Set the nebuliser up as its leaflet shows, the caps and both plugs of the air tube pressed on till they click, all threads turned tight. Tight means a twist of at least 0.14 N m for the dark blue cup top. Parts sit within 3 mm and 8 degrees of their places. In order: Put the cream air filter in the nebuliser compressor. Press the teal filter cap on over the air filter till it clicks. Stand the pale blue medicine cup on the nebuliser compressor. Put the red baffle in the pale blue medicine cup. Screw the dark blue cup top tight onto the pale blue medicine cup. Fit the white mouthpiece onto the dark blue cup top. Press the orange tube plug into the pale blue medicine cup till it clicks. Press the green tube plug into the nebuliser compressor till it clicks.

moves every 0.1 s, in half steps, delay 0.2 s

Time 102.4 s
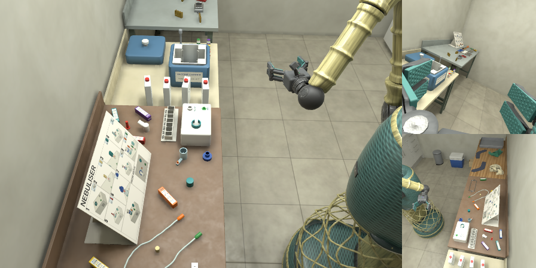C548 R584700520478514597597493523112e664606516

hold
B505500503
B519500512
B533501521
R486506501 B541501526
R494502498 B539501524
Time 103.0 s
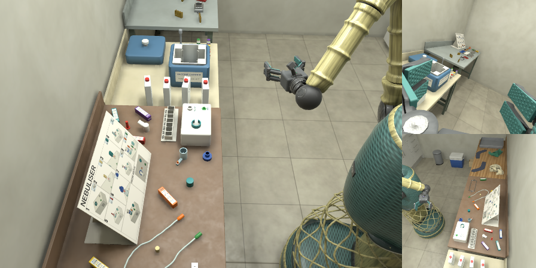C548 R574700517474513596596493527112e653606517

B529501518
B514500509
hold
hold
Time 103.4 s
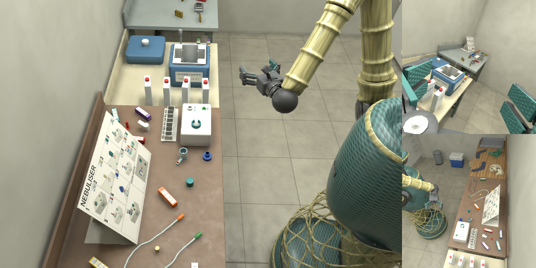C548 R556700513470514594595493531112e636606517

hold
R496502500
hold
hold
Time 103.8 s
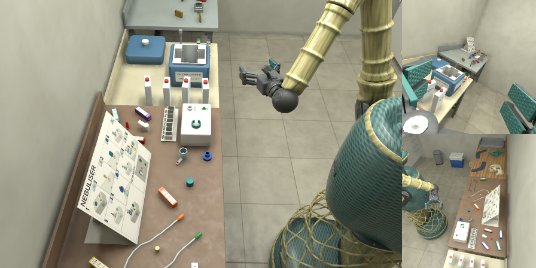C548 R556700514470514594595493532112e636606517

hold
R496502498
R492504494500498498500
R486506490498498496500
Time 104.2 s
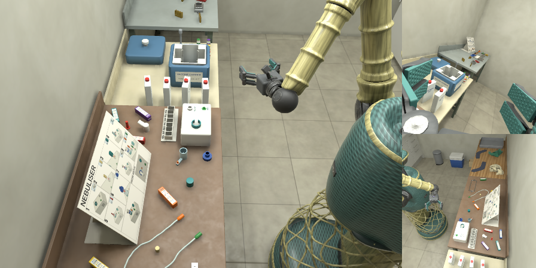C548 R556700514469514594595493532112e635606517

R478508486498496492500
R470512480496494490500
R462516474496494488500
R456520468496492486500
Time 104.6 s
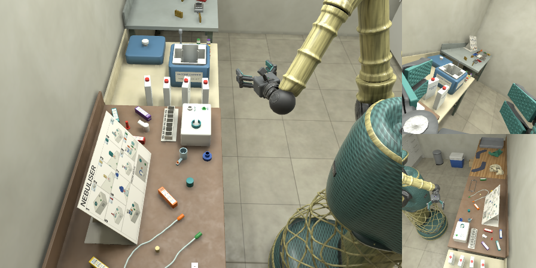C548 R551702511468517593593489535112e632607516

R448524462494488484500
R442528456494488482500
R438530450494486480500
R434536442492484480500
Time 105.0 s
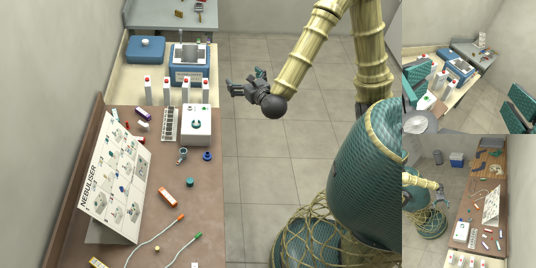C548 R540707503464525590589479541112e622610513

R432540438490482478500
R430544432490480476500e436534494
R426546424490478474500e432538494
R424550418488476474500
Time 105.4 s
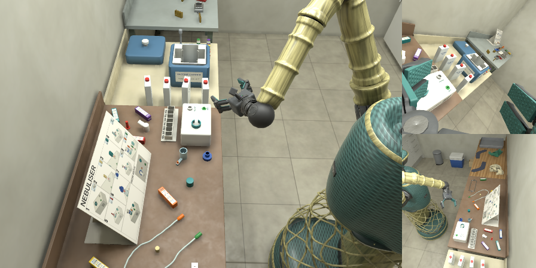C548 R525716489459537583578467553112e609616510

R426552410488474476500
R427556406488472476500
R427558400488470474500e430554486
R429558396486468474500e430558488
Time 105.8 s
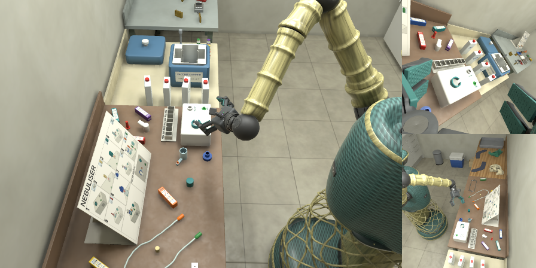C548 R509728470453552571560459569112e593626506

R431558394484468476500e432560486
R437556390484468478500e434562484
R441556388484466478500e436566482
R443556388484466480500e440568482
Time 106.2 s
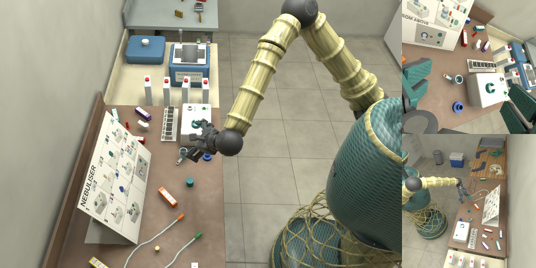C548 R494741447451568554534458584112e578639502

R447552390484466482500e442570482
R451550392482468484500e446570482
R453546394482468486500e450570482
R457544398482468488500e454572482
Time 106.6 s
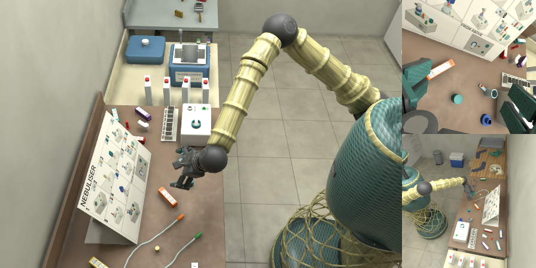C548 R482753423451581534507465593112e565654497

R461540402482470490500e460570482
R465536408482472492500e464568484
R468532414484474494500e466566484
R470530422484476494500
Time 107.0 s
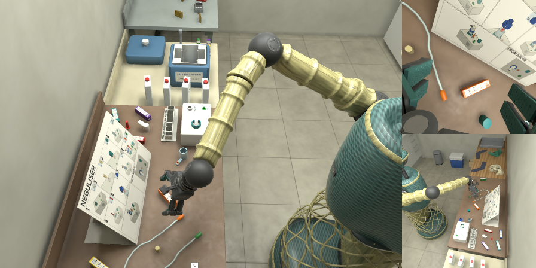C548 R474761404454587516486475596112e558666493

R472528430484478496500
R476524436484480498500
R480522442486482498500
R480520450488484498500e484550490
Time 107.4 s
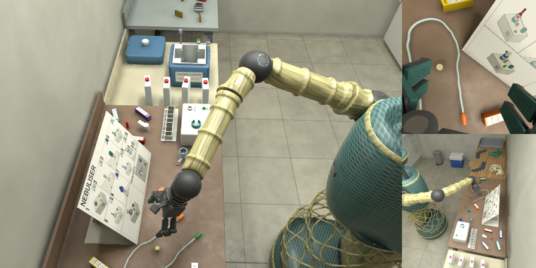C548 R467768387457590498469487594112e551679488

R482516456488486500500e486546492
R484514464490490500500e490538494
R488510470492492500500
R492508476492492502500
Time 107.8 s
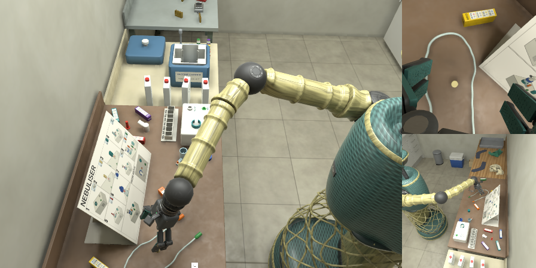C548 R463772375459590485458496590112e547692485

R494508484494494502500
R494504492
hold
R500500498
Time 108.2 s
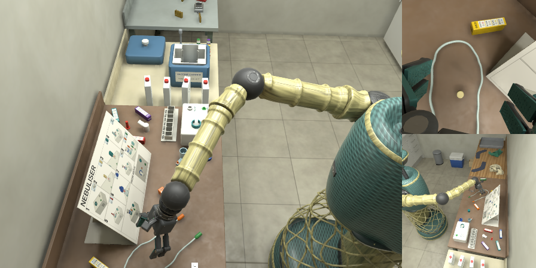C548 R461774371460589479454500589112e546696483

hold
hold
R514524504500500500460
R524548506500500500460
R516554506500500500460
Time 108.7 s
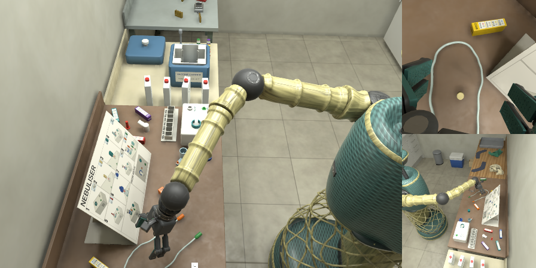C548 R461774371459589479454500589111e546696484

R506548502500500500460
R502542500500500500474
R500536500
R500520500
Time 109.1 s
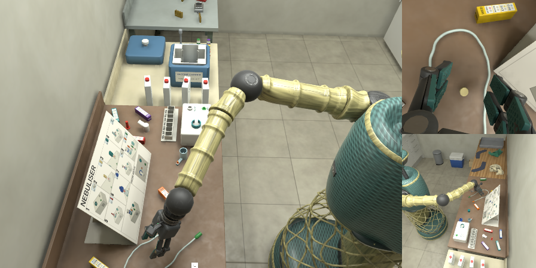C548 R464786372460589479454500589044e545701484

R500506500
hold
R500500500500500500470
R500500500
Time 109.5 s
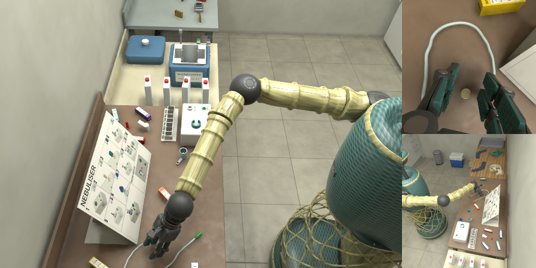C548 R464789372460589479454500589041e544702484

hold
hold
hold
R500500500500500500495
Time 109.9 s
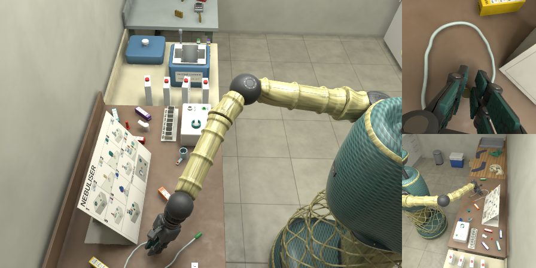C548 R464789372460589479454500589015e544702484

hold
hold
R502470506
R504442518
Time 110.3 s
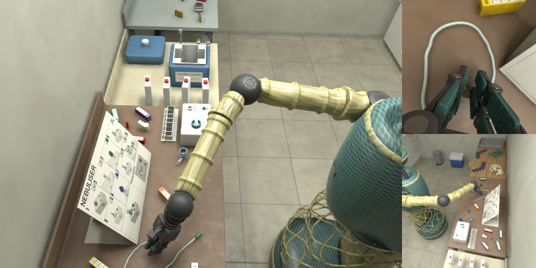C548 R464790372460589479454500589014e544702484

R510432546500504500500
R516444574500506500500
R519460594500508498500
R519474600500508498500
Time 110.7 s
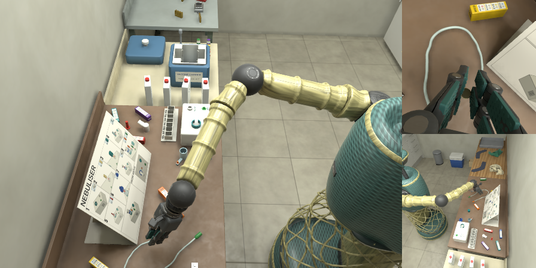C548 R466777382458589480456499590014e547693494

R519484602500510498500
R521486604500510498500
R521486604500510500500
R521486604502508500500
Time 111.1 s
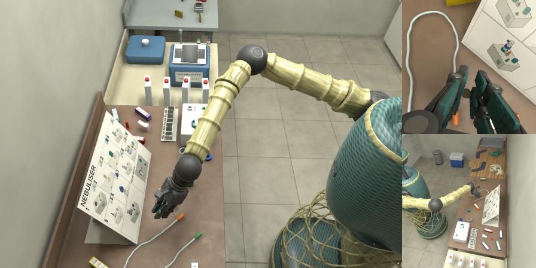C548 R471772404458589483462500593014e553686514

R521488604502508498500
R519486604500510498500
R519486604500510498500e542492584
R521486604500510500500e544494582
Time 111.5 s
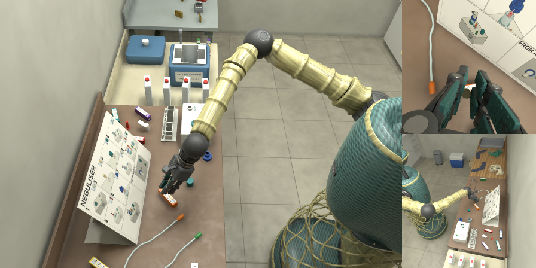C548 R475769427456589485469500595014e561681533

R521486604502510500500
R521484604502508498500
R521486602500508498500
R519486602500510500500
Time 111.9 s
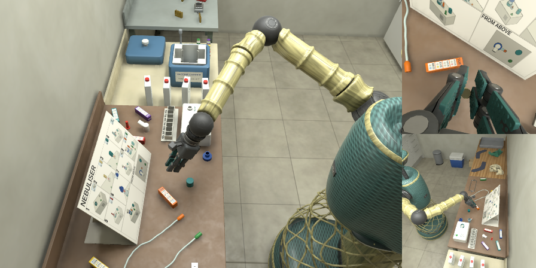C548 R480766450456589489475500597014e572679550

R519486602502510500500
R521486602502510498500
R521484602500510498500e560506568
R519486602500510500500e562510566
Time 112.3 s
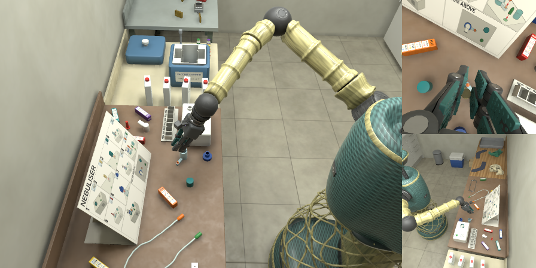C548 R484762472455589492482500598014e585678566

R519486604500508500500e564508560
R521484602502508500500e564508556
R521482600502510500500
R519486600500510498500
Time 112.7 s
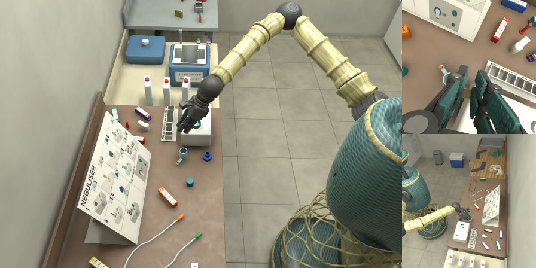C548 R489759495454589495489500599014e599681580

R519486602500510498500
R521488602502510500500
R521496600502508500500
R519504594500508500500
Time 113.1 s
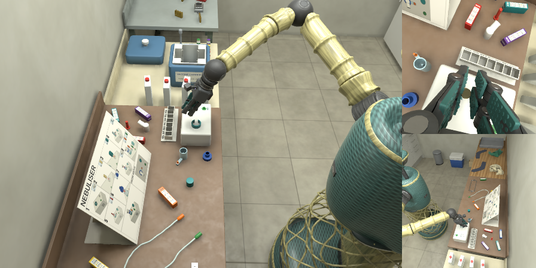C548 R493756518455589498496500600014e614683590

R512522566500506500500
R504532534502504500500
R500522510
hold
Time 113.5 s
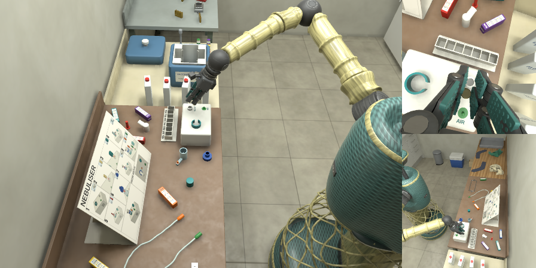C548 R496759532455589500500501600014e622687596

R502498498
hold
R498502498
R488504500e490508498
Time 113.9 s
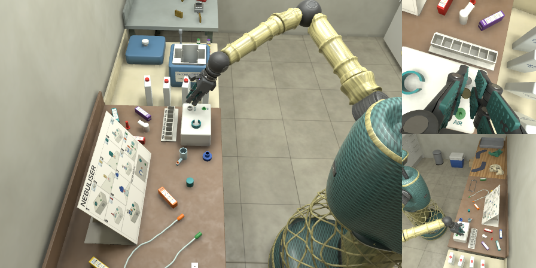C548 R496761533455589501501500600014e622687596

R476504502
R474506502
R480506500
R490506500
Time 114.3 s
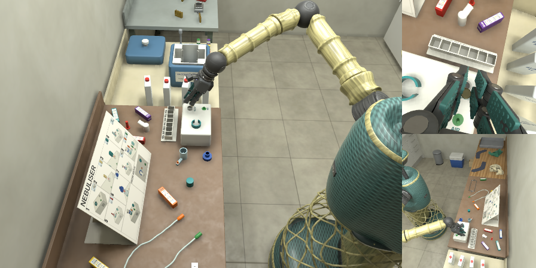C548 R492763534455589501501500600014e619688595

R498508498
R500510498
R500510500
R500510500
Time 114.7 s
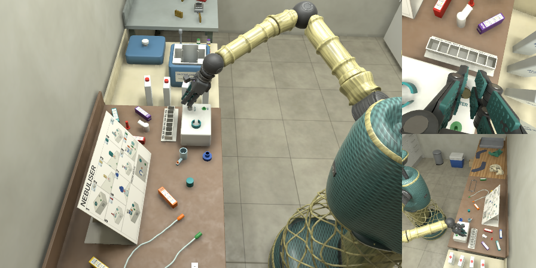C548 R491765534455589501501500600014e618689595

R500510498
R500508498
hold
hold
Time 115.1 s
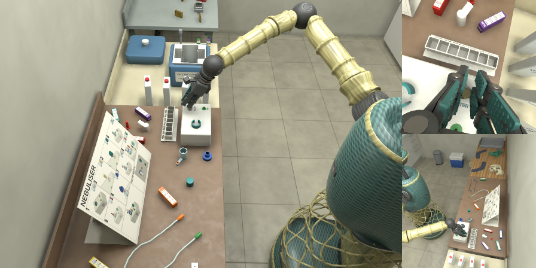C548 R490767534455589501501500600014e617690595

hold
hold
R500502500
R502504500
R500506498
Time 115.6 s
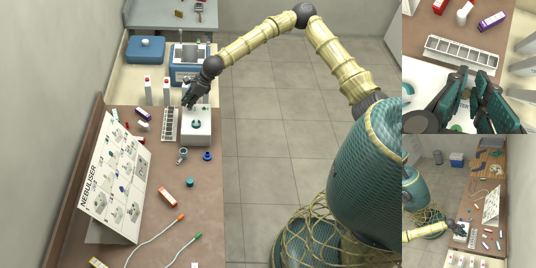C548 R491767534455589501501500600014e617690595

R500506498500500500515
hold
hold
hold
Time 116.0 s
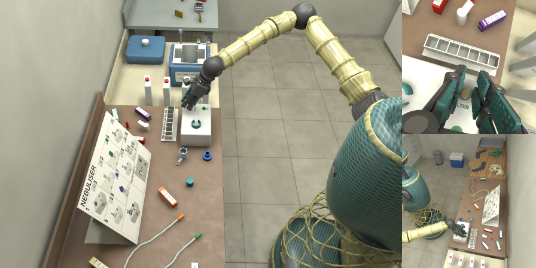C548 R491768534455589501501500600029e617690595

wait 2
R500472494
R502444484500500502503
R504438454500498504500
R504454424500498504504
